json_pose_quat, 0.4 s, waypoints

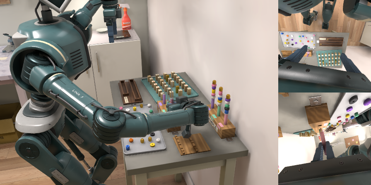R 485 -92 908, -35 87 -34, -93 -37 0, 11. L 245 153 1125, 0 0 -100, 0 100 0, 110. Base. Camera 423 -1051 1478, -6 88 -47, 100 4 -6
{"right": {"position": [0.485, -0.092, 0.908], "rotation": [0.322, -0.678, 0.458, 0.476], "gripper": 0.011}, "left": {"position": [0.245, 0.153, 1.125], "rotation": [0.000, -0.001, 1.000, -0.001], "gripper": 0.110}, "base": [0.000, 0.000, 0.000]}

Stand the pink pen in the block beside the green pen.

{"right": {"position": [0.486, -0.092, 0.888], "rotation": [0.317, -0.681, 0.457, 0.476], "gripper": 0.006}}
